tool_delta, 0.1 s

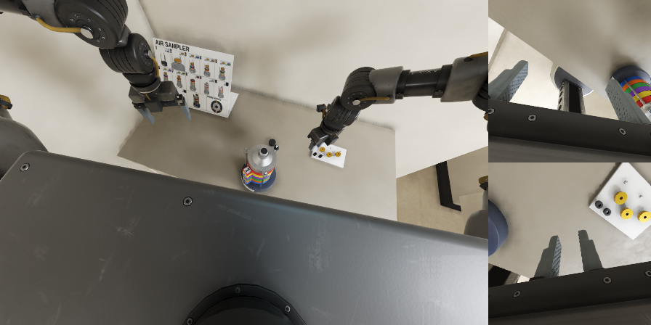R 296 595 333, 0 100 -1, 90 0 43, 26. L -245 433 348, 0 100 0, 99 0 10, 110. Base. Camera 750, 0 92 40, 100 0 0

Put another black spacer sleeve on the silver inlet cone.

R492542540499501490500 L500500500 B500500500
